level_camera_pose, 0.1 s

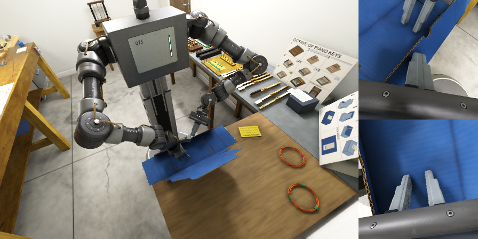R -44 794 484, 39 90 19, 44 0 -90, 24. L 2 749 585, -46 65 -60, -80 0 60, 0. Base. Camera 1632, -7 73 68, 99 10 0
R489699371539590519544500410024 L501687396454565440420500560000 B500500500

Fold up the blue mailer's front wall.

R489702371538591519544501410024 L497688403456561434415496552000
